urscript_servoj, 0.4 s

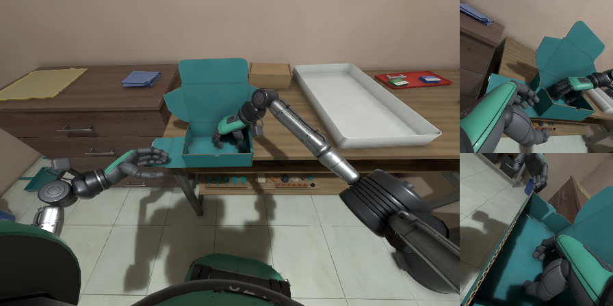R joints 61 8 -53 74 70 -75 -46, 517 91 837, 4 1 -100, -5 100 1, 47, tips 15 14 124, 21 74 125, 4 76 125, -12 77 121, -27 79 109. L joints -25 14 36 127 92 -63 13, 368 271 887, 23 -90 -36, -97 -25 0, 54, tips 15 -12 124, 21 -81 125, 4 -82 125, -13 -82 122, -27 -84 109. Torso joints 222. Base. Head 9 43. Camera 143 14 1267, 62 12 -78, 16 -99 -2
servoj([1.0715, 0.1416, -0.9203, 1.2845, 1.2221, -1.3115, -0.8100]) # right
rq_move(131) # right
set_thumb([0.015, 0.014, 0.124]) # right
set_index([0.021, 0.074, 0.125]) # right
set_middle([0.004, 0.076, 0.125]) # right
set_ring([-0.012, 0.077, 0.121]) # right
set_little([-0.027, 0.079, 0.109]) # right
servoj([-0.4317, 0.2454, 0.6300, 2.2243, 1.6101, -1.0915, 0.2251]) # left
rq_move(111) # left
set_thumb([0.015, -0.012, 0.124]) # left
set_index([0.021, -0.081, 0.125]) # left
set_middle([0.004, -0.082, 0.125]) # left
set_ring([-0.013, -0.082, 0.122]) # left
set_little([-0.027, -0.084, 0.109]) # left
set_torso([0.222])
set_base([0.000, 0.000, 0.0000])
set_head([0.1654, 0.7468])

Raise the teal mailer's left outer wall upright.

servoj([1.0535, 0.1386, -0.9283, 1.2531, 1.2181, -1.2897, -0.8407]) # right
rq_move(173) # right
set_thumb([0.015, 0.021, 0.124]) # right
set_index([0.021, 0.074, 0.126]) # right
set_little([-0.027, 0.080, 0.109]) # right
servoj([-0.7331, 0.1179, 0.5104, 2.2889, 1.6503, -0.6970, 0.0297]) # left
set_ring([-0.013, -0.083, 0.122]) # left
set_torso([0.221])
set_base([0.000, 0.000, -0.0001])
